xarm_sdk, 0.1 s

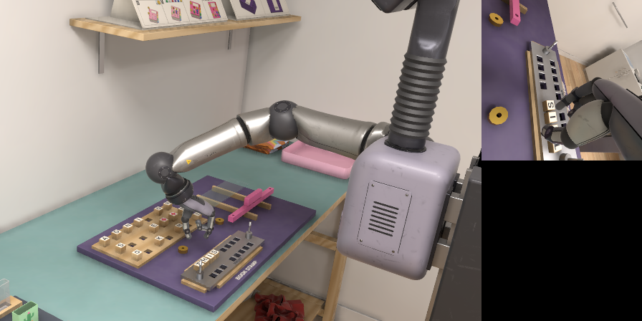R 483 -75 95, 0 1 -100, -73 -69 0, 17, tips 12 19 104, 13 60 105, 5 36 62, -8 34 55. Base. Camera -90 898 726, 41 -84 -36, -87 -48 11
arm.set_servo_cartesian([482.9, -74.9, 95.0, -179.9, 0.4, -46.5])
arm.set_gripper_position(176)
arm.move_thumb(12.2, 18.8, 104.2)
arm.move_index(12.9, 59.9, 105.2)
arm.move_middle(5.1, 36.2, 62.2)
arm.move_ring(-8.4, 33.8, 55.1)
base.move(0.0, 0.0, 0.0)

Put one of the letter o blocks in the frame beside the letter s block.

arm.set_servo_cartesian([504.6, -58.0, 95.2, -180.0, -0.2, -19.0])
arm.set_gripper_position(174)
arm.move_thumb(12.3, 18.6, 104.2)
arm.move_index(12.8, 59.7, 105.2)
arm.move_middle(5.0, 36.3, 62.4)
arm.move_ring(-8.4, 33.8, 54.6)
base.move(-0.1, -0.1, 0.0)
